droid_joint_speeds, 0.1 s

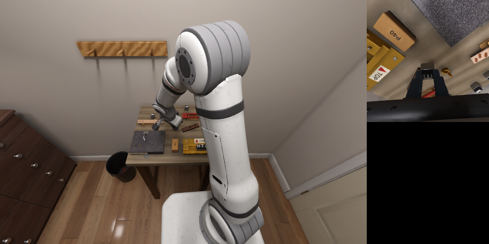R joints -27 23 122 -32 31 95, 504 157 81, 26 -18 -95, 65 76 3, 20. Torso joints 498. Camera 3 145 678, 66 -5 -75, -7 -100 0

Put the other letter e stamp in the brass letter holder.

[0.12, -0.45, 0.54, -0.01, 0.12, 1.17, 1.00, 0.000]
